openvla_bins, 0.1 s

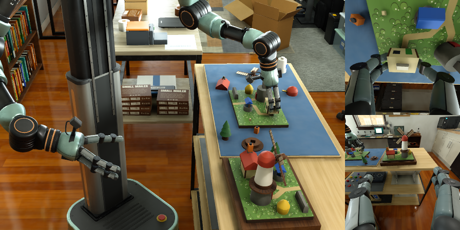R -147 103 1095, 96 24 18, 3 51 -86, 126, tips 0 -75 146, 12 74 147, -12 74 147. L 363 -44 1542, 20 82 53, -1 -54 84, 53, tips 0 35 145, 12 -35 146, -12 -34 147. Base. Camera 862, 0 -85 -53

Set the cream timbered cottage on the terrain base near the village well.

128 128 128 128 128 128 255 128 128 128 128 128 128 128 128 128 128 128 128 128 128 128 77 128 128 128 128 128 128 128 128 128 128 128 128
